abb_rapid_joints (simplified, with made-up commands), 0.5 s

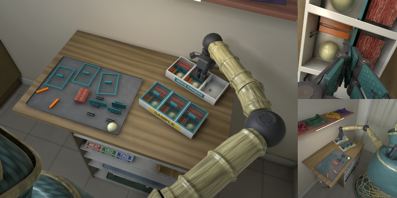R joints 107 48 63 73 -74 -81 -40, 883 -447 52, -1 1 -100, 88 -48 -1, 2. Torso joints 591. Base. Camera 43 -258 954, 58 5 -82, 16 -99 5
MoveAbsJ [107.4,48.2,63.2,73.4,-74.4,-80.7,-39.9], v10, fine, tool0;
g_MoveTo 2.0;
Set_torso [590.8];
Set_base [0.0,0.0,0.0];

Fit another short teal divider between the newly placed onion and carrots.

g_MoveTo 16.0;
